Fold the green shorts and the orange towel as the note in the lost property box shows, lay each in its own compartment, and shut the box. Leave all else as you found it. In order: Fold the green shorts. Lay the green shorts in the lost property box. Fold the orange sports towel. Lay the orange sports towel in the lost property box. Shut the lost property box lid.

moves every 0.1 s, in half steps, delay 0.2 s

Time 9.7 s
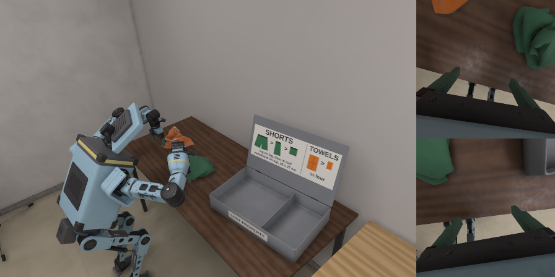C532 R439776585501600500567500426110e435740509 L388769674501600500566500425110e321727711

hold
R510494495501502498500 L496494505501500498500
R525482487504506493500 L492486512503500497500
R541470477507510490500 L485478520506500494500
R556460470509514486500 L481470527509500490500
R565454466507516483500 L476466534509500490500
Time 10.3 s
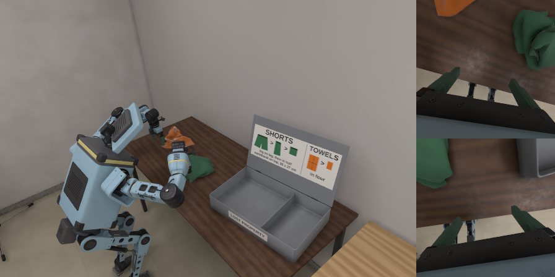C532 R444772582505600503564499423110e434741506 L387766677503600502566499425110e318726712

R567452467508516482500 L476466534509500490500
R567452467510516482500 L477466533509500490500
R566452464510516482500e494510487 L479464533509500490500
R566452464510516482500 L478464535509498490500
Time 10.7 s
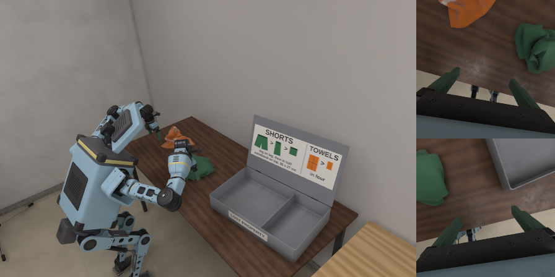C532 R458762574518598509554497416110e431742502 L382759684511599509566500425110e310723715

R568454465510516482500 L476464534509498490500
R568452465508516482500 L476464534510500489500
R566452464507516483500 L477466533510500489500e458486506
R566452464510516482500 L477466533509500490500
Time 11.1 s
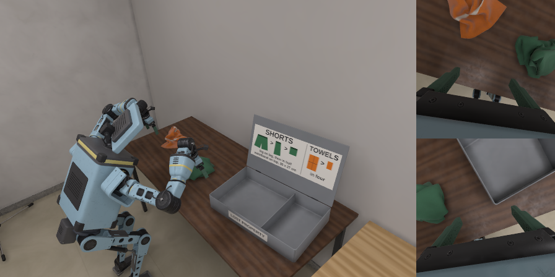C532 R473751566532594513543498410110e430743500 L377751692519597517567500425110e301721717

R566450464510516482500 L478464535509500490500
R558458468507514483500 L480468529509500492500
R543468478506512487500 L484478522506500494500
R525482487 L491486514
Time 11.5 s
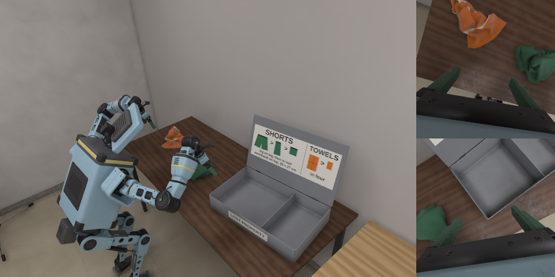C532 R487741559544588514532499405110e430742500 L372743699526594523566500425110e293719718

R510492495501502496500 L496494505503500499500
hold
hold
R502498501
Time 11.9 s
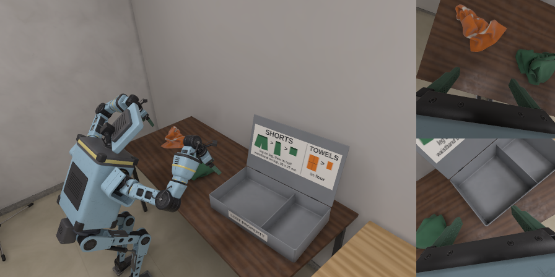C532 R490739557548587514529500404110e430742500 L371742701528593525566500425110e291719718

R504492499502500494500
R508486496504498487500
R511478491508494482500
R516472490509494478500
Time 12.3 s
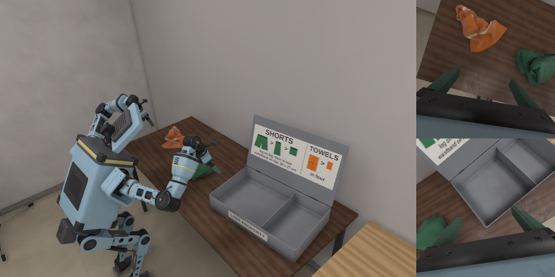C532 R491737556552584516529500404110e429743499 L371742701528593525567500425110e291719718

R516468488508494475500
R516468490509494473500
R516468490510494474500
R516468488510494474500
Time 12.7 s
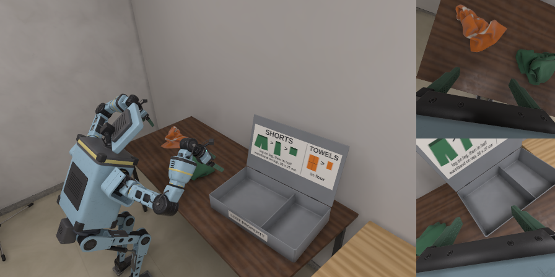C532 R494730554565572524534500406110e426745495 L371742701528593525566500425110e291719718

R516468488510494474500
R516470490510494476500
R511474493507494479500
R508482494505496485500
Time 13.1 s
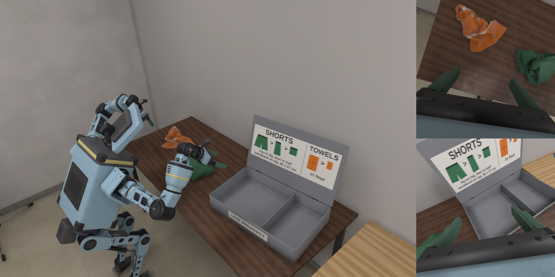C532 R498723552576556532539500408110e423748491 L371742701528593525566500425110e291719718

R505490497
hold
R500500500
hold
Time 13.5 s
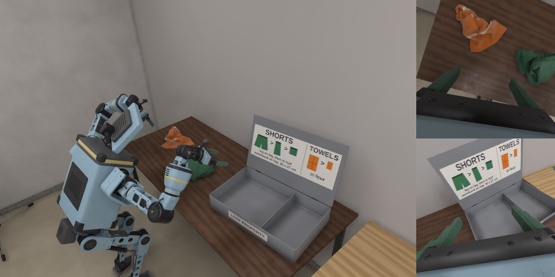C532 R499721551579550535540500408110e422749489 L371742701528593525567500425110e291719718

hold
hold
R500502500
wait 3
R494508513497494501460
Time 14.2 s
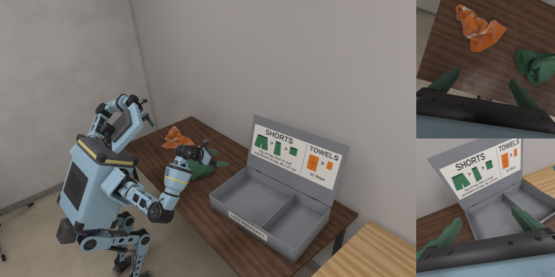C532 R499721551579550534540500408110e421749489 L371742701528593525566500425110e291719718

R483516526494486504460
R475526540491480508460
R468530548488476511468
R467534550486474512500
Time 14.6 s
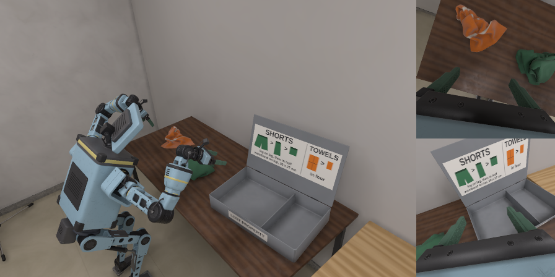C532 R496724556574554539548498412077e422749490 L371742701528593525566500425110e291719718

R467534550486472510500
R468534548486472510500
R466536548488474511500
R466536548487474513500
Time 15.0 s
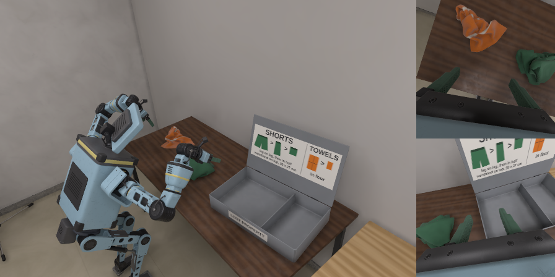C532 R489732567561564547565493425060e424748492 L371742701528593525567500425110e291719718

R468536547486474512500
R469536545486474510500
R467536544488472511500
R468538542487472513500
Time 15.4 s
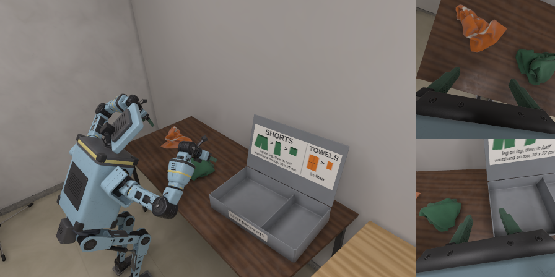C532 R481740577545574550579493440060e427747495 L371742701528593525567500425110e291719718

R469538543487474513500
R469538543486474510500
R470536541486474510500
R471538539488474511500
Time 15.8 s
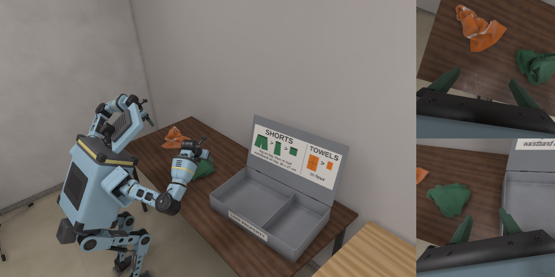C532 R474748587528582550591495458060e431745500 L371742701528593525567500425110e291719718

R471538539488474511500
R473538538485472508500
R475538538484472503500
R475540538485474500500
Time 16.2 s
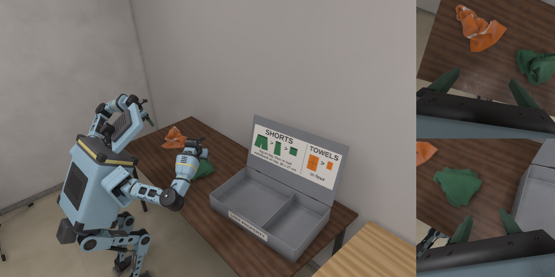C532 R468757596512588545597499478060e435745507 L371742701528593525567500425110e291719718

R476540536484474497500
R476540534484472497500e516492537
R476540534484472497500
R476540534485474495500
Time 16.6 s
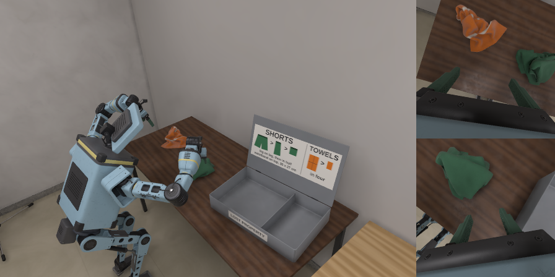C532 R463766604504593536600496499060e439744515 L371742701528593525567500425110e291719718

R477542533484474497500
R479540533484474497500
R481542532486472498500
R481542532486472498500
